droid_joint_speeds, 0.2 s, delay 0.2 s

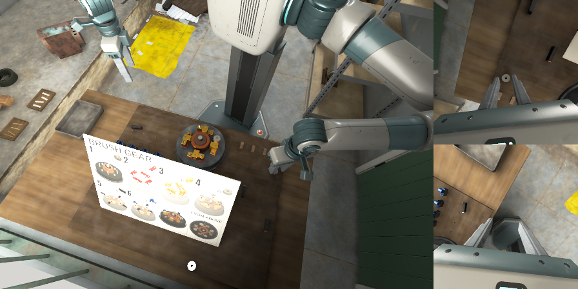R joints 101 59 -101 135 -87 85 -55, 435 -271 153, 0 0 -100, -76 -65 0, 72. L joints 82 78 -98 134 -102 80 -74, 396 392 53, 0 0 -100, 75 -66 0, 33. Torso joints 725. Base. Camera 729 333 746, -37 -23 -90, -58 81 3

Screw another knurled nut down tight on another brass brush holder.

[0.00, 0.00, 0.00, 0.00, 0.00, 0.00, 0.00, 0.44, -0.07, -0.01, -0.04, -0.02, -0.08, -0.07, 0.01, 0.74, 0.000, 0.000, 0.000, 0.00]
